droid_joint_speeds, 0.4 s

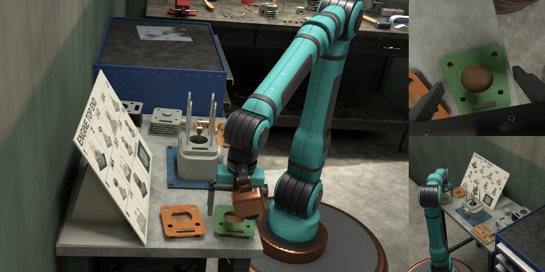R joints -48 -8 122 0 66 -31, 382 361 31, 0 0 -100, -98 19 0, 110. Camera 665 1305 728, -17 -88 -45, -98 15 9

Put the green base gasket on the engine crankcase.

[0.00, 0.00, 0.01, 0.01, -0.02, 0.00, 0.00]
